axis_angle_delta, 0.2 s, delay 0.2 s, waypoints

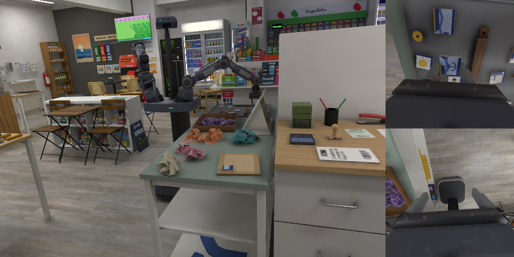R 445 5 306, 0 0 -100, 0 -100 0, 110. L -58 754 59, 0 0 -100, -1 -100 0, 49. Base. Camera 2245 987 576, -90 -32 -28, -31 95 -8

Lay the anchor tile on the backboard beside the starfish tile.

right position: 0.0 0.0 0.0; rotation: 0.94 -0.34 0.03 0.1
left position: 6.6 -4.1 4.0; rotation: -0.70 -0.27 0.66 0.3; gripper: 4.3
base: 0.0 0.0 0.0
